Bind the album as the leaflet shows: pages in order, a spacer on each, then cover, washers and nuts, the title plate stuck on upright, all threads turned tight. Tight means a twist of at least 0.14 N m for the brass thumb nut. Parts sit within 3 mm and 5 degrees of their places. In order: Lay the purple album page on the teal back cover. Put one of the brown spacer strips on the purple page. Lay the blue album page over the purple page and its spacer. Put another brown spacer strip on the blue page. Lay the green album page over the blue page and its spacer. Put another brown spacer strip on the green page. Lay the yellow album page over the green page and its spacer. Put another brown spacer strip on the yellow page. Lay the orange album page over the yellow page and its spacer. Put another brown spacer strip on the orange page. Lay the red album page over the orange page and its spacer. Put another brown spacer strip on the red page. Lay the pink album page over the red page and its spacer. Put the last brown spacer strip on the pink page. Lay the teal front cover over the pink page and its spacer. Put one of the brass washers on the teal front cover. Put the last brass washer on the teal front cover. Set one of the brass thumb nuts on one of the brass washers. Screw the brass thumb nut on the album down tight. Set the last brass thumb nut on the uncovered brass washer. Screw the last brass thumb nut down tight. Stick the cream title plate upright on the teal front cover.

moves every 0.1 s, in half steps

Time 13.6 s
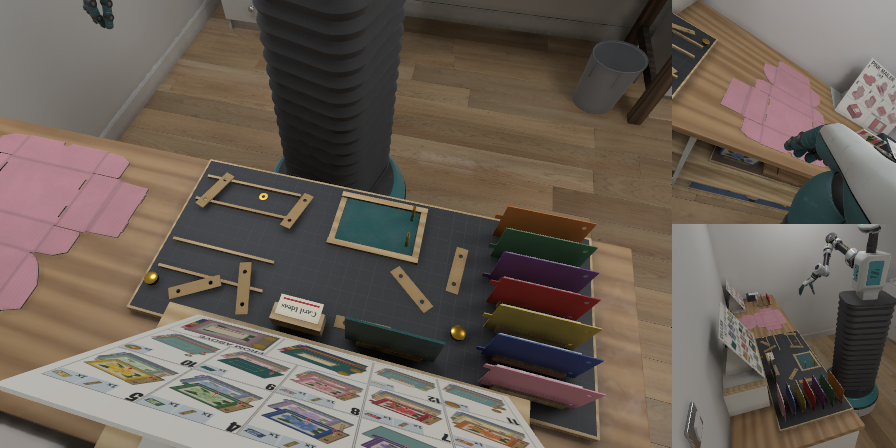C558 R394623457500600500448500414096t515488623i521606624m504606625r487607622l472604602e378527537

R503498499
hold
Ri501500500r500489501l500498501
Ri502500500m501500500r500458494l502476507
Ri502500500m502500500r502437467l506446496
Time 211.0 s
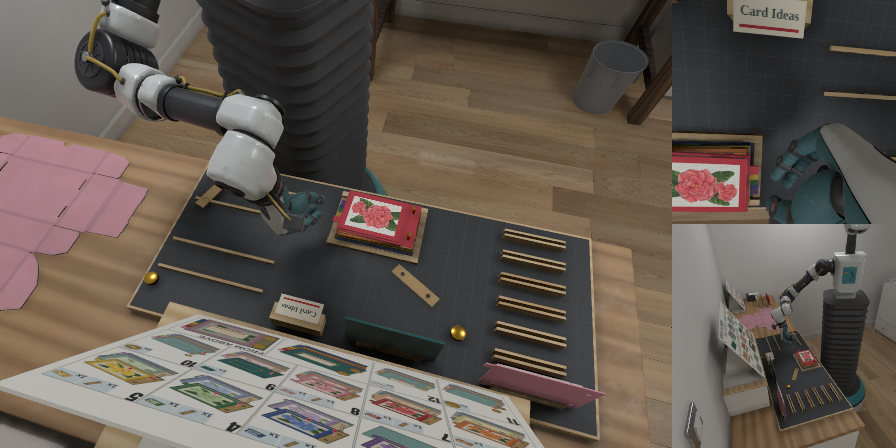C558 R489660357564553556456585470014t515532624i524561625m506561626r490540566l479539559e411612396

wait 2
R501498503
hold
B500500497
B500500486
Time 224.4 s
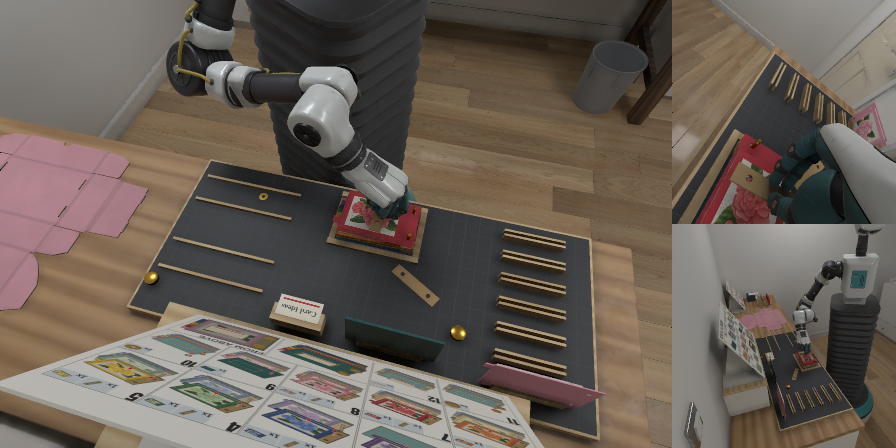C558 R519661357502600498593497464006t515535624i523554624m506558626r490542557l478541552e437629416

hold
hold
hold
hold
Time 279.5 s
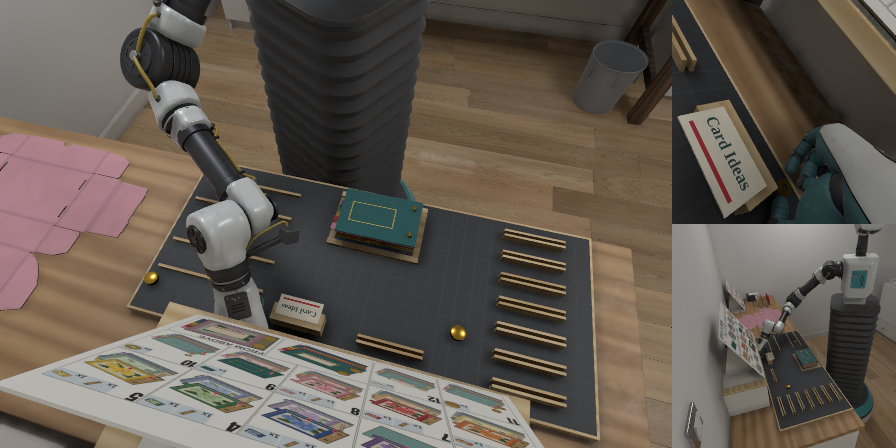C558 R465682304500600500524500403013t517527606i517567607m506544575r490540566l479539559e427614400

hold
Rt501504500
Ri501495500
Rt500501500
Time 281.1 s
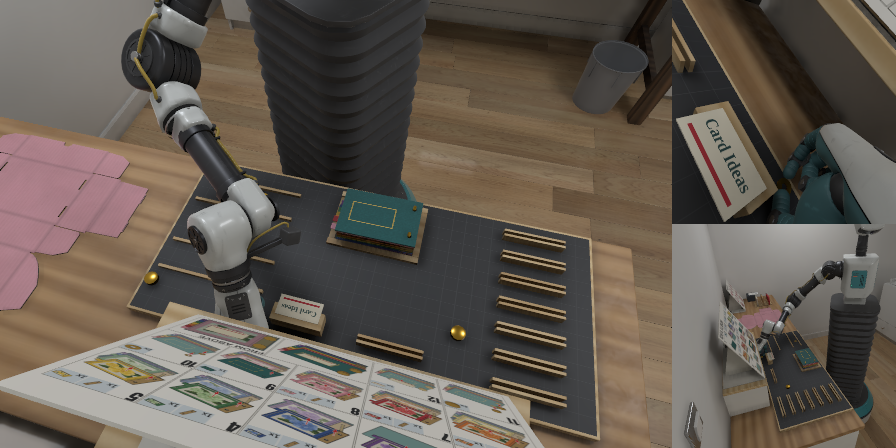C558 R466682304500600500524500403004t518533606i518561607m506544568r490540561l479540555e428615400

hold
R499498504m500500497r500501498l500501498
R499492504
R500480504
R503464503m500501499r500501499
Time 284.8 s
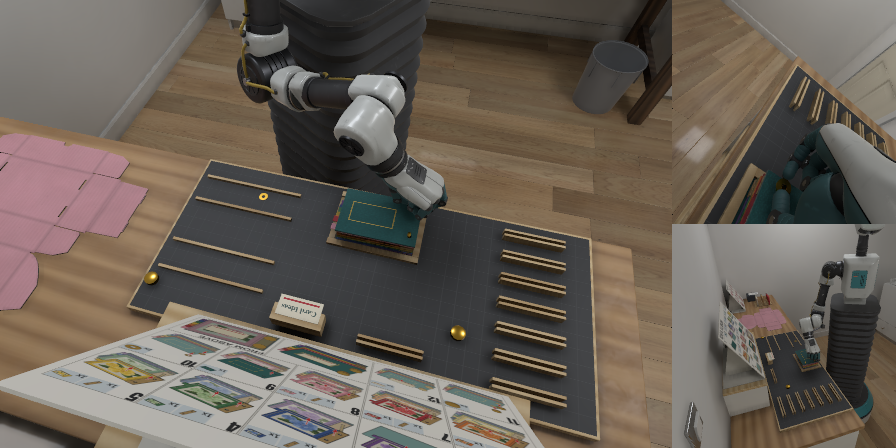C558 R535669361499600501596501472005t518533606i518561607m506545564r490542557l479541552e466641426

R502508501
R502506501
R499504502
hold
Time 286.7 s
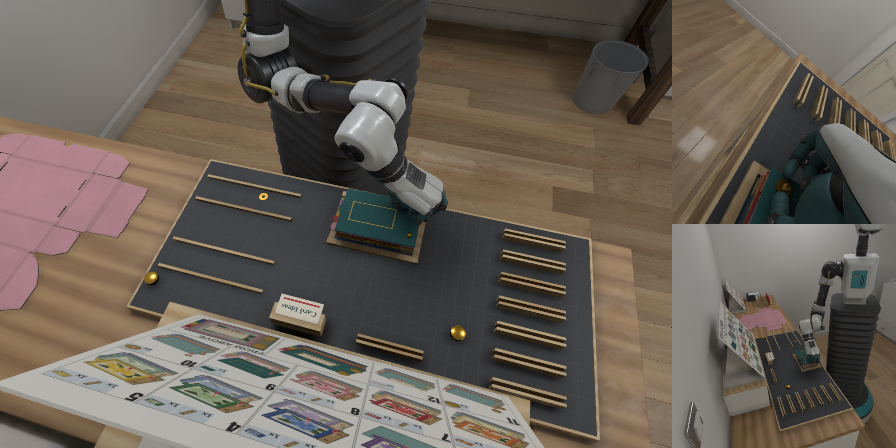C558 R535671361499600502596502472010t518530607i518564607m506545564r490542557l479541552e466641426

Rt499496500m500499507r500499504l500499503
Rt499498499i500501500m500499507
Rm500500505l501498503
R502494501m500500503r500500502l501498503
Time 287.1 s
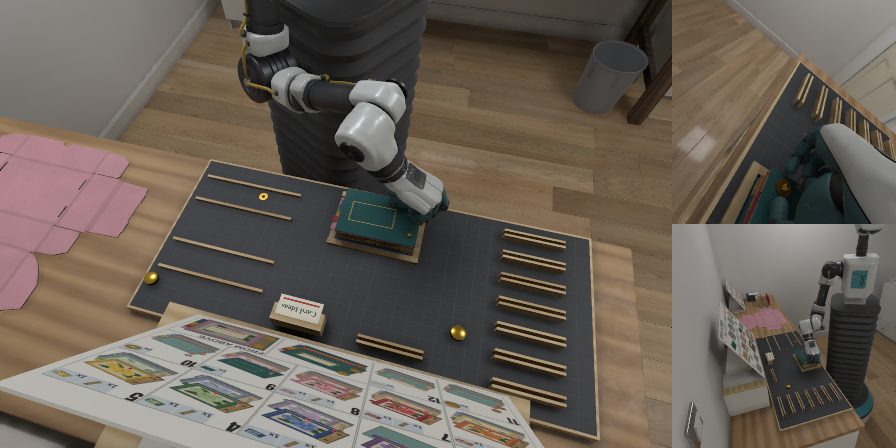C558 R535671361499600502596502472014t517526606i517567608m506543572r491540561l479539556e466641426

R501488503m500500502
R502476501r500500502l500500502
R502468501r499500502
R502462501
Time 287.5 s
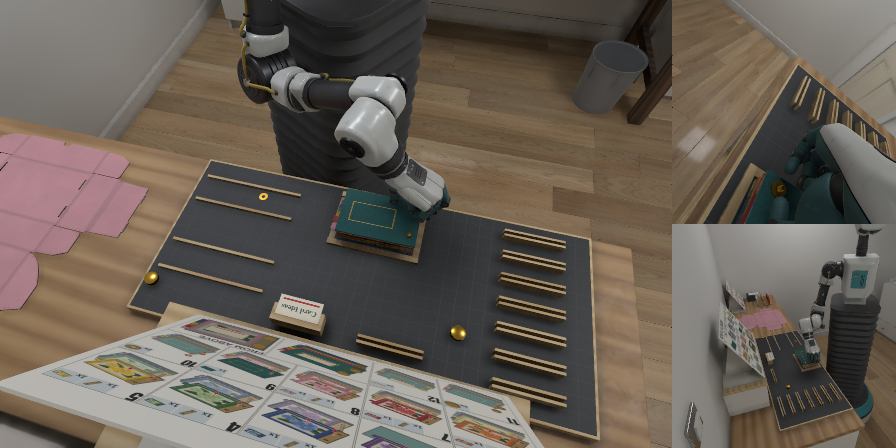C558 R535668361499600502596502472014t517526606i517567608m506543574r490540564l479538558e466640425

R501468503r500500502l500501501
R501478503
hold
hold
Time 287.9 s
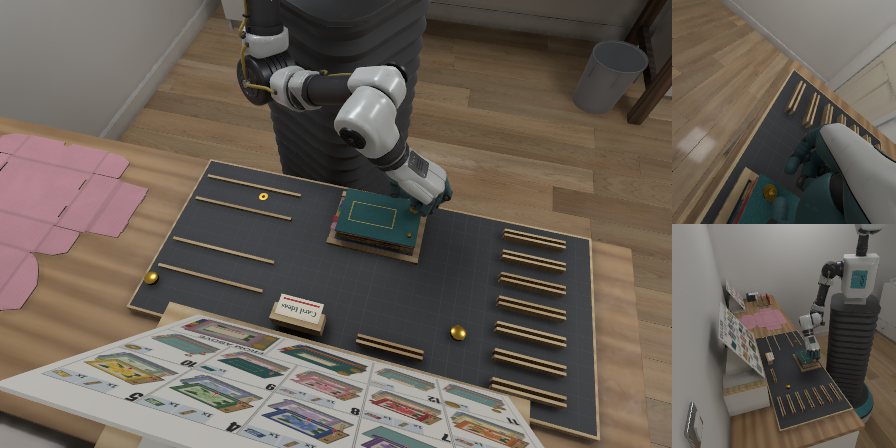C558 R535664361499600502596502472014t517526606i517567608m506543574r490540566l479539560e466640423

hold
R504496500
R509496499500498500500 B499501497
R514498497 B497501494
R520498499500496500500 B495502491
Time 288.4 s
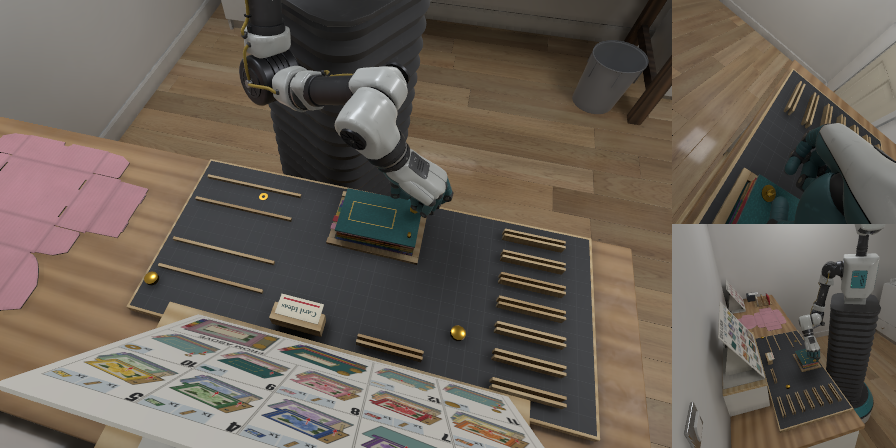C558 R536664361499600502596502472014t517526606i517567608m506543574r490540566l479539560e467640424

R525496496500496500500 B494502488
R530496494500494500500 B493503485
R537498492500492500500 B491504483
R540498489500492500500 B490504481
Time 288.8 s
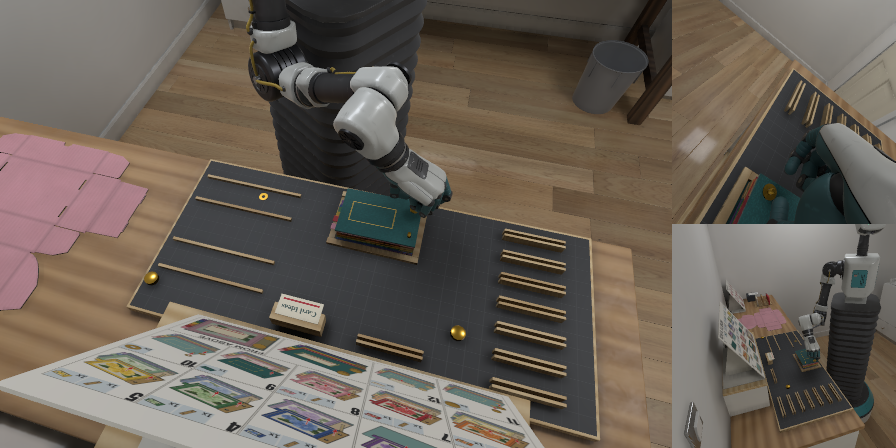C558 R535664361499600503596502472014t517526606i517567608m506543574r490540566l479539560e471640427

R544496491497492501500 B490504479
R547496490497492501500 B489504478
R549498488500490500500 B488505477
R550496487500490500500 B488505476
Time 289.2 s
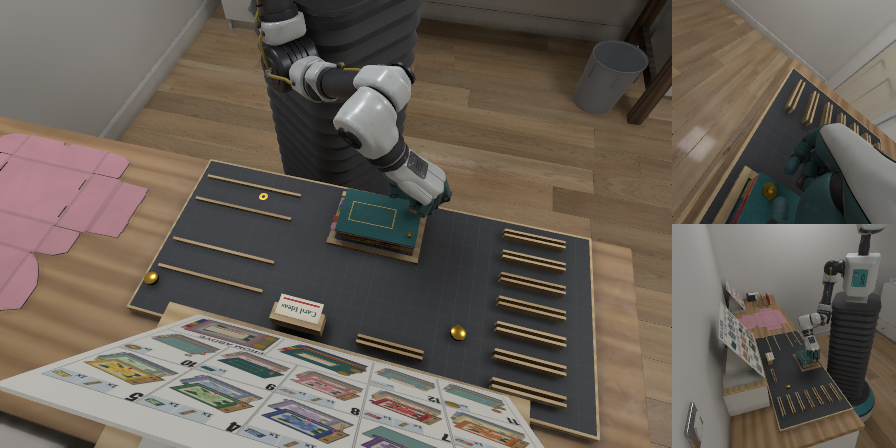C558 R535664361498600502596502472014t517526606i517567608m506543574r490540566l479539560e477639431

R549496488500490500500 B488505476
R551496489500490500500 B488505477
R547498488500490500500 B489505478
R545496489498492499500 B490505479
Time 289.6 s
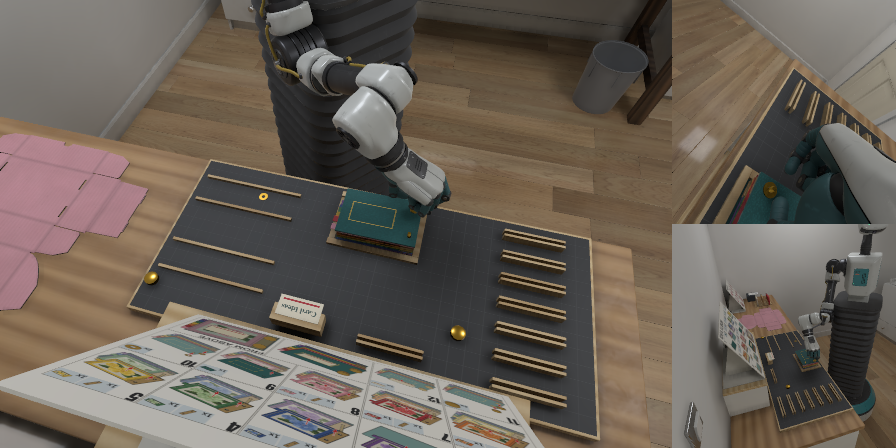C558 R535664361498600503596502472014t517526606i517567608m506543574r490540566l479539560e482636433

R543496488498492499500 B490504480
R540496491500492500500 B491503482
R533496491500494500500 B492503484
R526498493500496500500 B493503487
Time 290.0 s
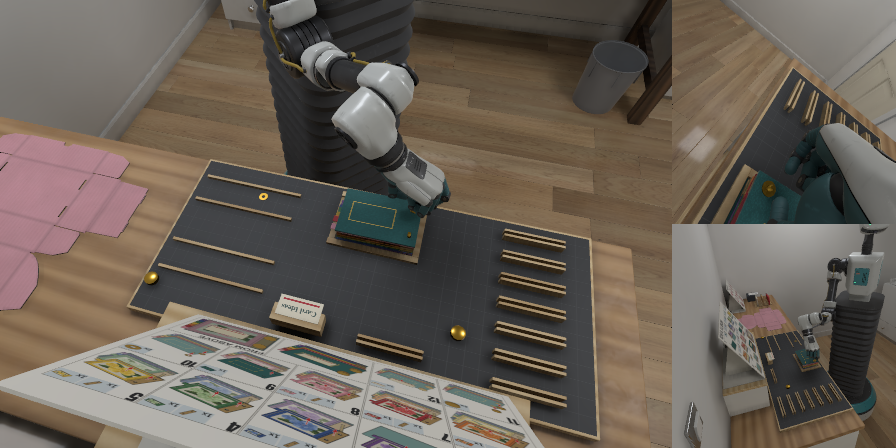C558 R534664361498600503596502472014t517526606i517567608m506543574r490540566l479539560e485633435

R523498496498496499500 B495502490
R516496497 B496501493
R509498499 B498501496
hold
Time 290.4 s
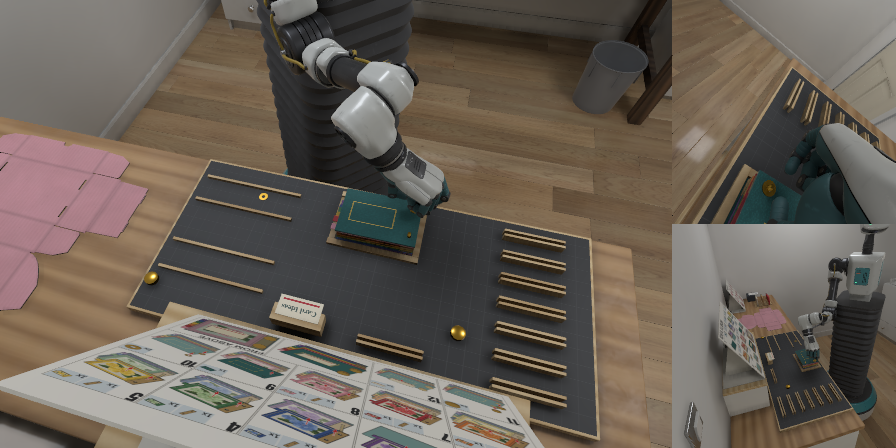C558 R534664361499600502596502471014t517526606i517567608m506543574r490540566l479539560e485632436

hold
hold
hold
hold
R480488508
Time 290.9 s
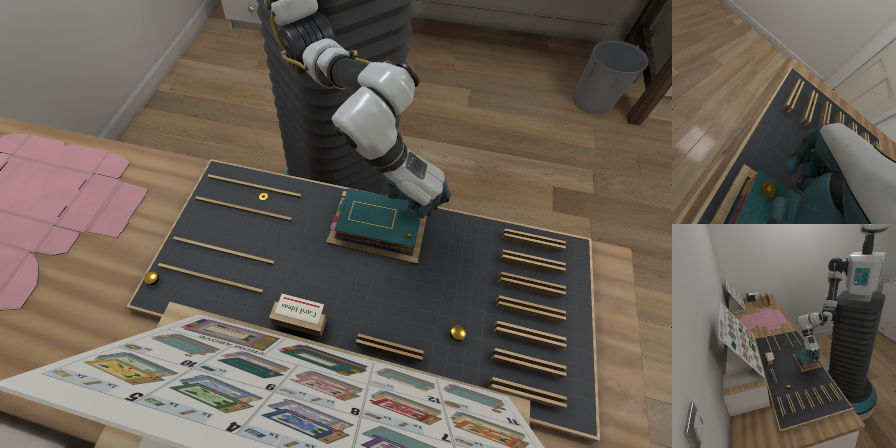C558 R534664360499600502596502471014t517526606i517567608m506543574r490540566l479539560e486632436

R455480513499500497500
R423476518
R402480521499500497500
R390488525499500497500
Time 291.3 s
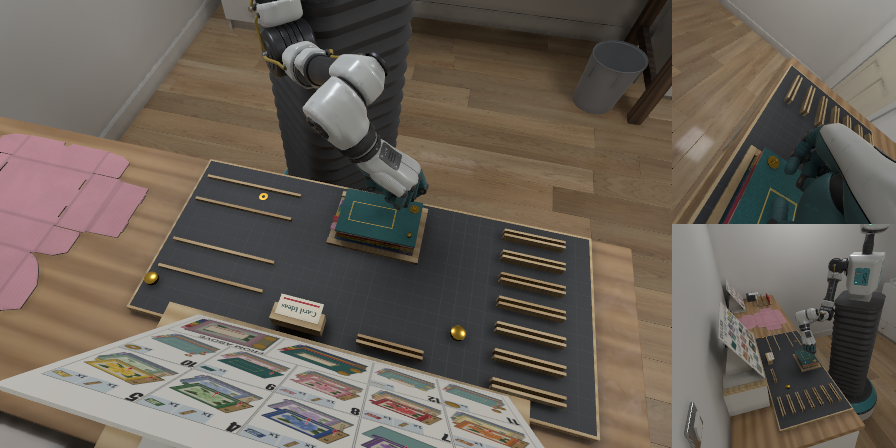C558 R522661363500600501596500471014t517526606i517567608m506543574r490540566l479539560e473636438

R386498526
R387506528
R387510528500498500500
R389516529
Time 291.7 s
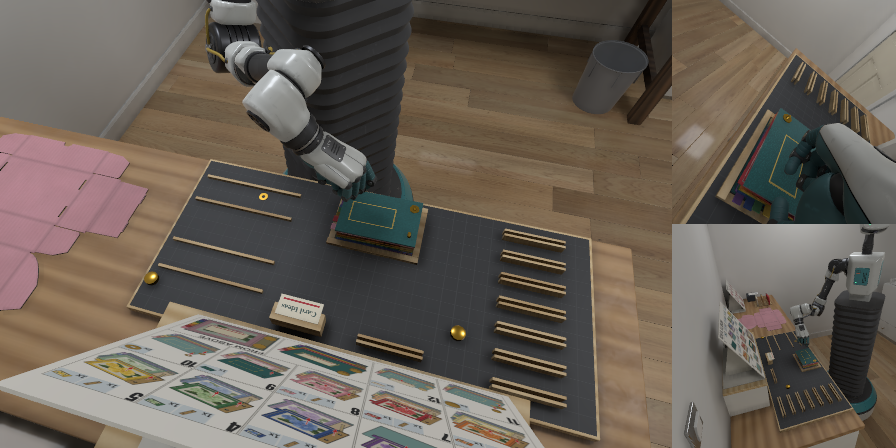C558 R500661368501600500596499472014t517526606i517567608m506543574r490540566l479539560e443635441

R391522530
R393530528
R396536527500498500500
R397540525
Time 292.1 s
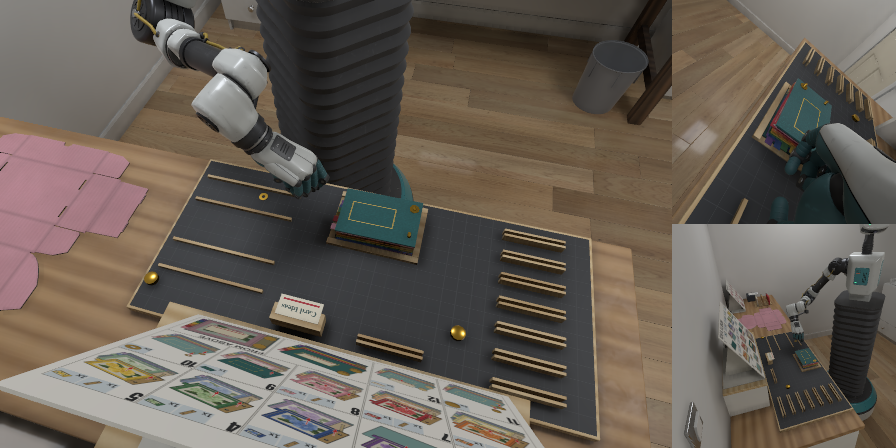C558 R478667374501600500596499472014t517526606i517567608m506543574r490540566l479539560e412621445

R403540526
R417534522499502502500
R437524515
R465512508
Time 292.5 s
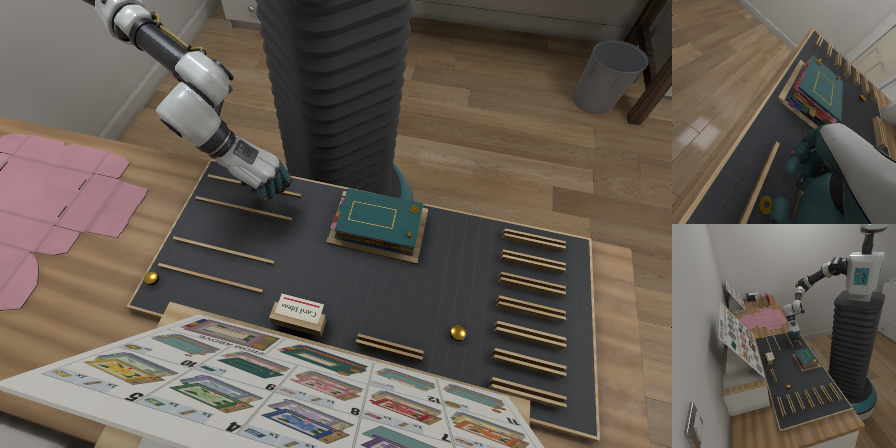C558 R462674378500600500596500472014t517526606i517567608m506543574r490540566l479539560e395601445

hold
hold
hold
R503508499
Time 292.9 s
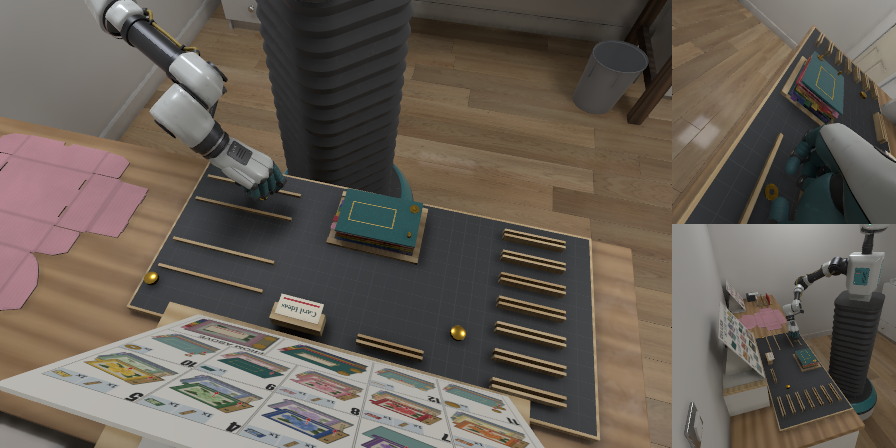C558 R460675378500600500596500472014t517526606i517567608m506543574r490540566l479539560e393599445

R503520499
R504530500502500501500
R504532500
R504524500
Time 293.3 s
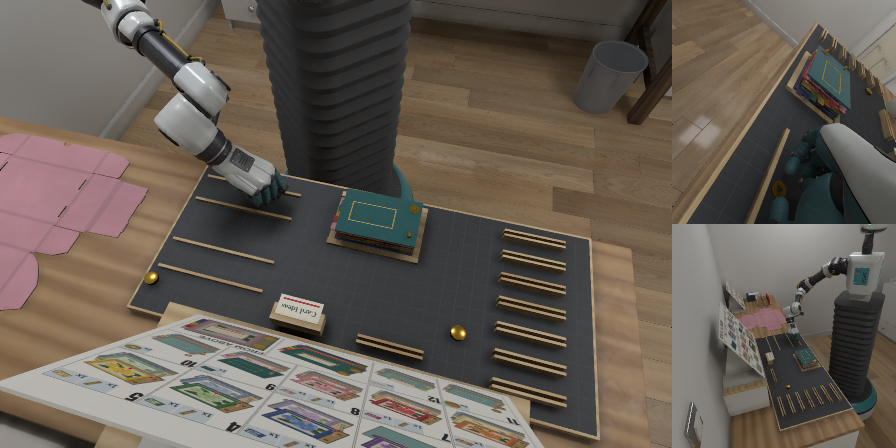C558 R460680378500600501596500472014t517526606i517567608m506543574r490540566l479539560e398607448

R502516501499500502500
R502508501
hold
Rt500501500
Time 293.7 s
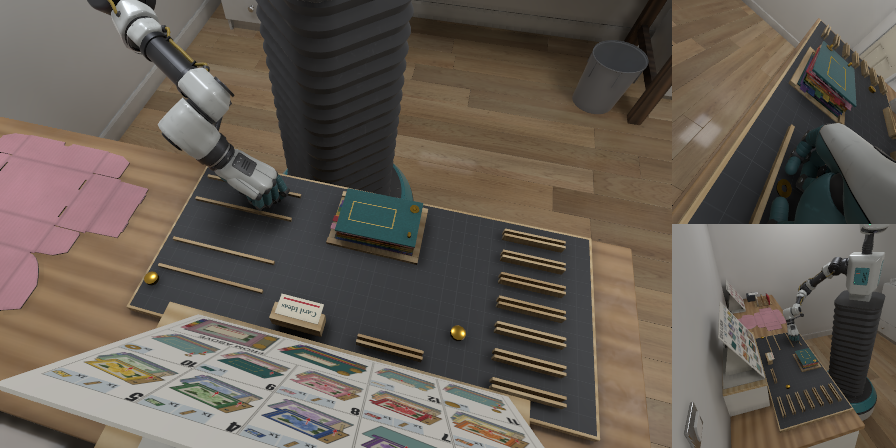C558 R460682378500600500596500472014t517526606i518567607m506543574r490540566l479539560e399610449

hold
Rt500505500i500496501
hold
hold
Rt500502500i500496500
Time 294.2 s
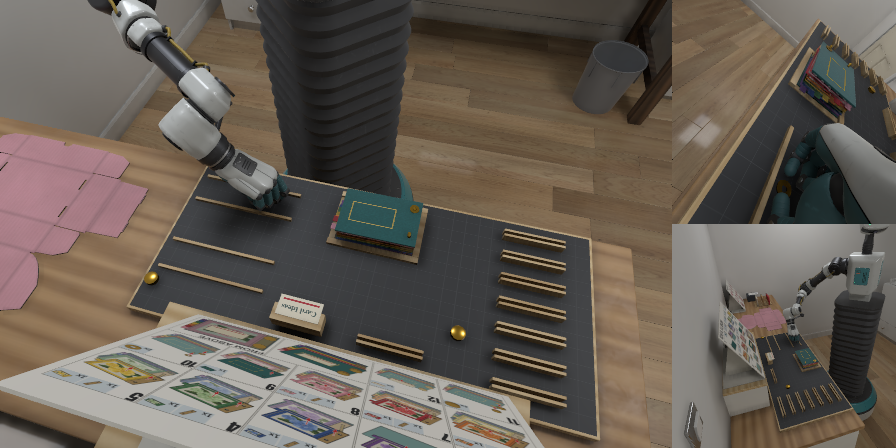C558 R461682378500600500596500472008t517531606i518565607m506543574r490540566l479539560e400610449

Ri500496500
Rt500498500
Rt500496500i500496501
hold
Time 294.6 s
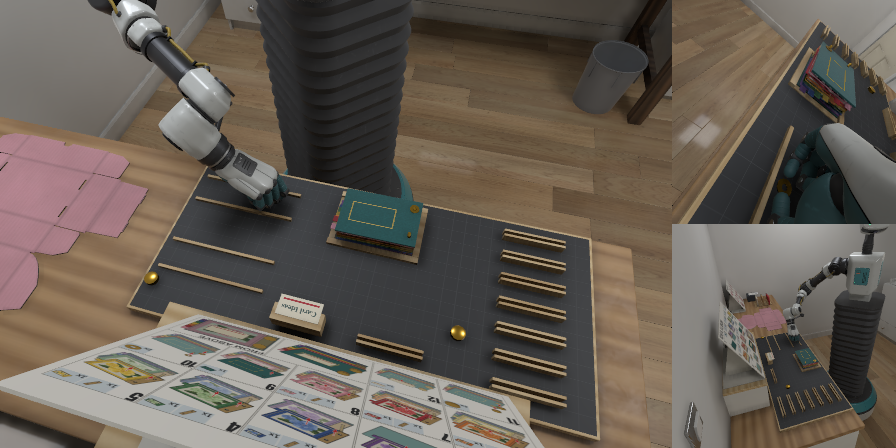C558 R461682378500600500596500472008t517530606i518563607m506543574r490540566l479539560e400610449

Ri500496500
Ri500495500
hold
Ri500495500
hold
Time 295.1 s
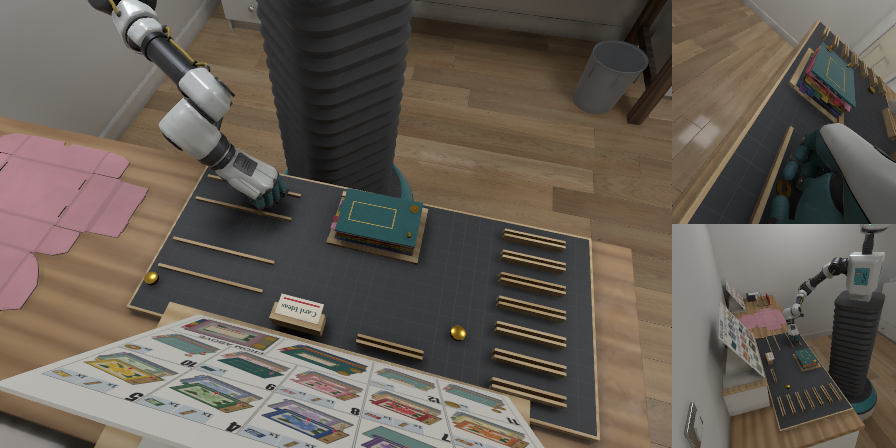C558 R461682378500600500596500472009t517528606i518560608m506543574r490540566l479539560e400610449

Ri500495500
Ri500499500
Rt500503499i500498499m500500499r500500499l500500499
Rt501504499i501496498m500500497r500500497l500500497
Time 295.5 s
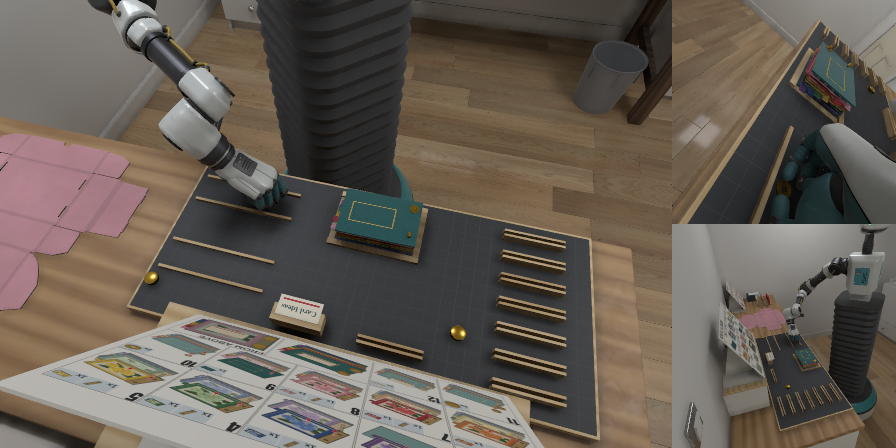C558 R461682378500600500596500472007t517530606i518559607m506543573r490540565l479539559e400610449

hold
Rt501502499m500500497r500500497l501500497
Rt500502499m500500497r500500497l501501498
Rm500500497l501501498
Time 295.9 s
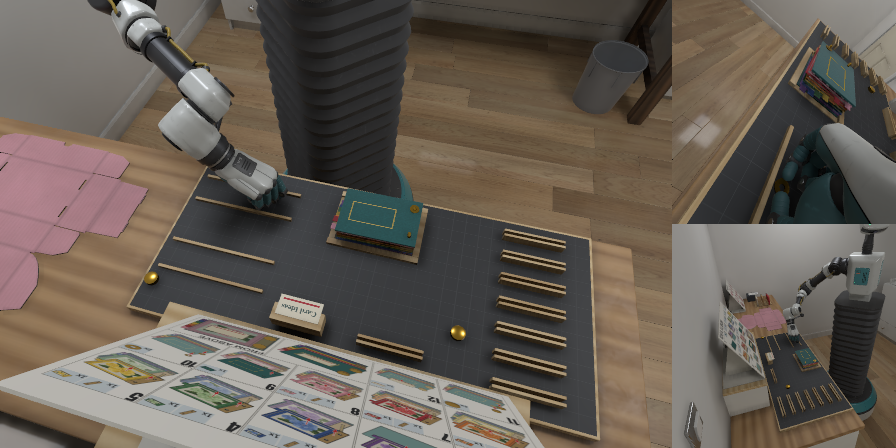C558 R461682378500600500596500472005t518531606i519559607m506543569r490540561l479540555e400610449

Rm500500497r500500497l500500498
Rm500500497l500500498
hold
Rm500501498r499501499l500501499
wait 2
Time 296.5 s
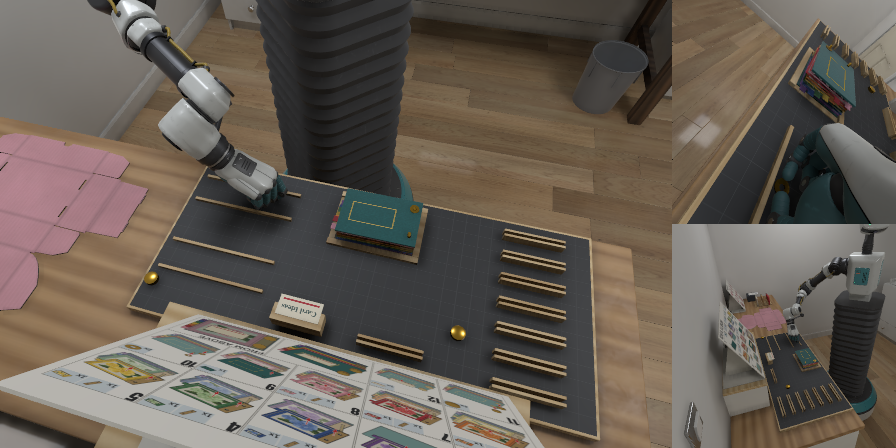C558 R460682378500600500596500472005t518531606i519559607m506544565r490541558l479541553e400610449

R499496502r500501499
R501488503
R512474496
R528462487
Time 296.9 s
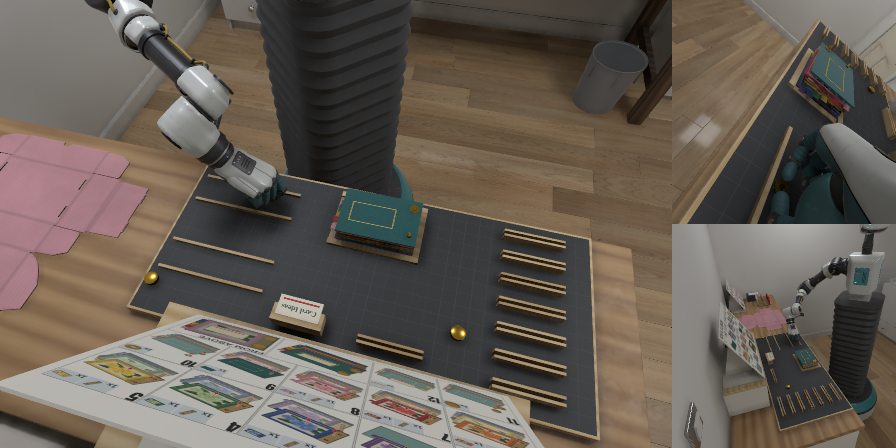C558 R461680378500600500596501472005t518531606i519559608m506544565r490542558l479541553e399609448

R552452475502498501500
R574448468
R591442463503498499500
R596442461501498498500
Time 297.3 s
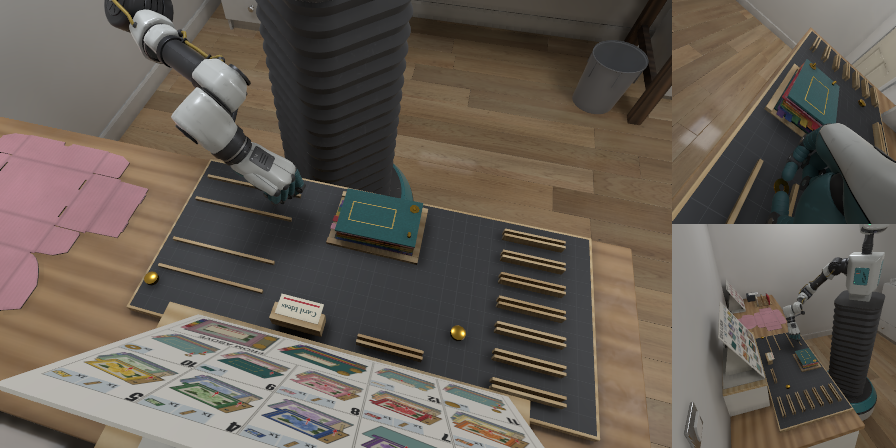C558 R473671372500600502596501473005t518531606i519559608m506544565r490542558l479541553e409618444

R600446461
R601454459499500497500
R603462459
R605468458497502497500
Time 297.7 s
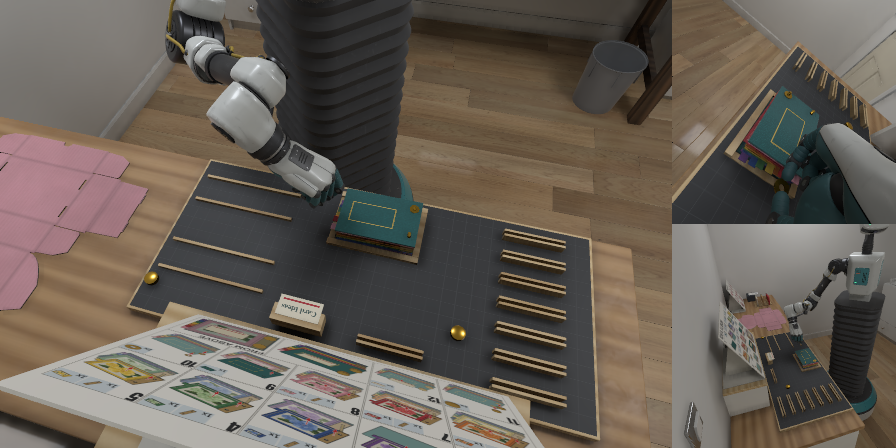C558 R492662364501600501596499473005t518531606i519559608m506544565r490542558l479541553e434631437

R607474459
R607478459
R608486457497502501500
R606496456
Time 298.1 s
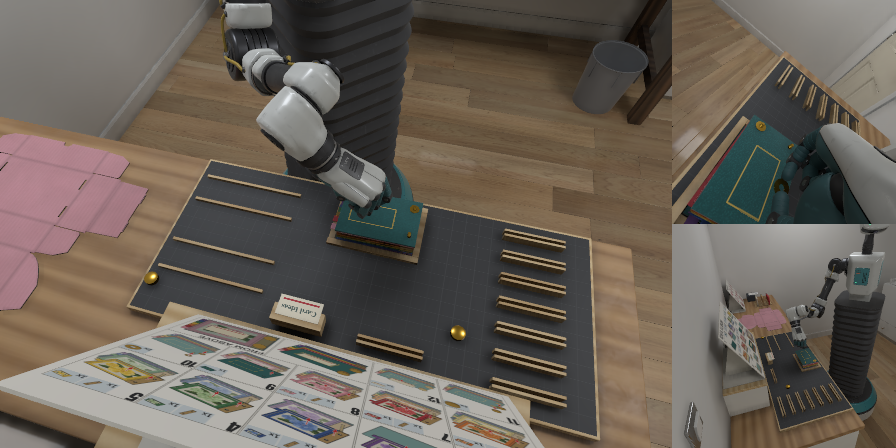C558 R510659356503600501596498473005t518531606i519559608m506544565r490542558l479541553e462633430

R598510460497500503500
R586520464499500504500
R563524474
R538522484499500502500
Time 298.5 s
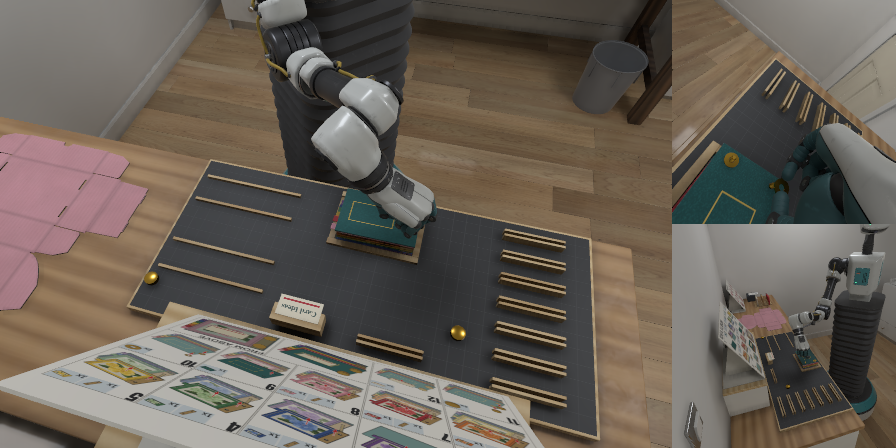C558 R530662348500600501596500473005t518531606i519559608m506544565r490542558l479541553e481627425

R517512496
hold
hold
R499498502
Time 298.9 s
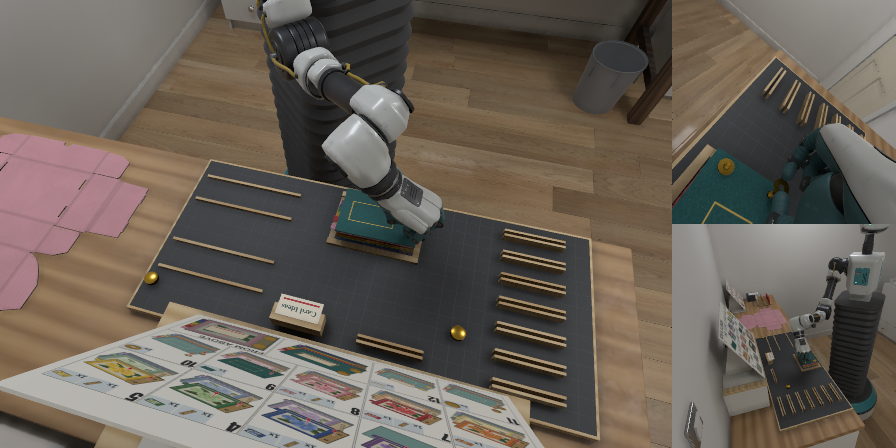C558 R532664347500600500596500473005t518531606i519559608m506544565r490542558l479541553e483626425

hold
R499502502
R500506500498500499500
R500512500
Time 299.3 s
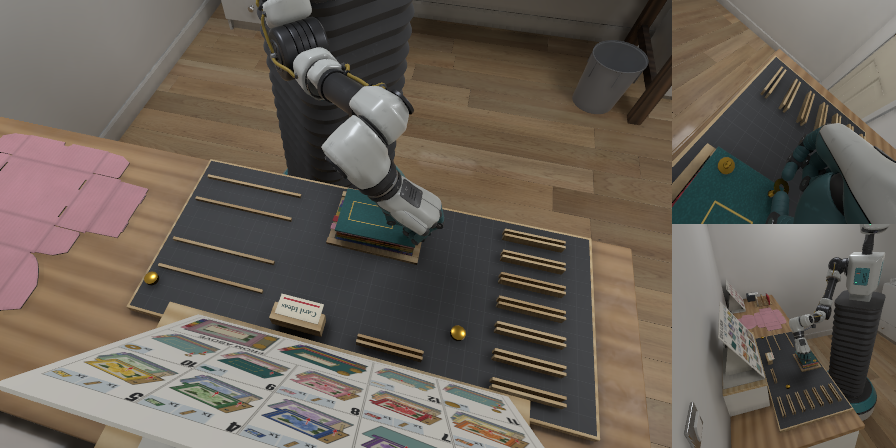C558 R532664347500600500596500473005t518531606i519559608m506544565r490542558l479541553e482627425

R498516499498500499500
R498514499t499502499i501495498r500501499l500500499
R500512500
R501508503
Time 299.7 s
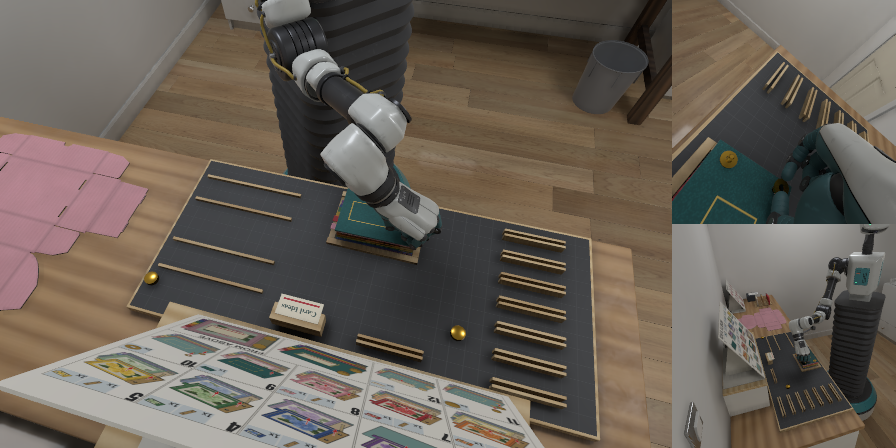C558 R531668346500600499596499473005t518531607i519559608m506544565r490542557l478541552e482627425

R501506503
R501506503
R501504503
R501502503
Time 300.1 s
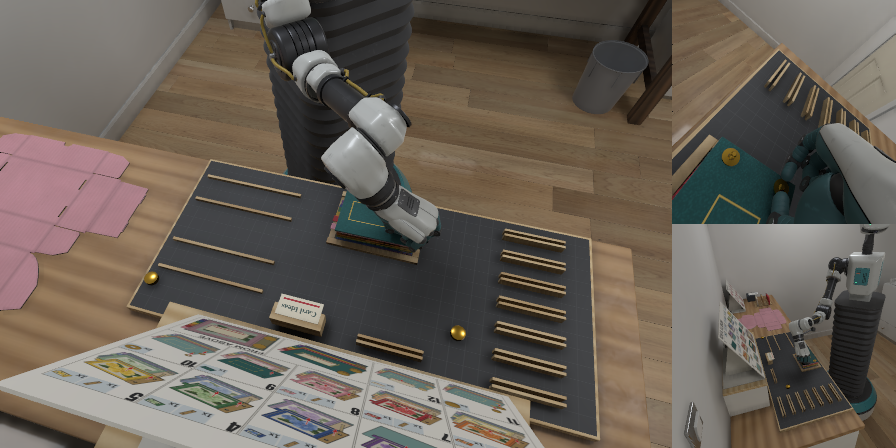C558 R531670346501600499596499473005t518531607i519559608m506544565r490542557l478541552e482627425

hold
hold
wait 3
R499496502
R499494504
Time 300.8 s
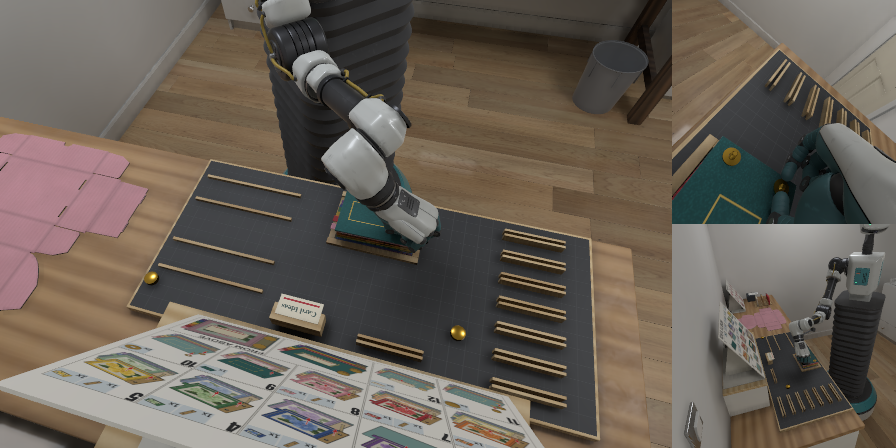C558 R531670346501600499596499473005t518531607i519559608m506544565r490542557l478541552e482627425

hold
hold
hold
hold
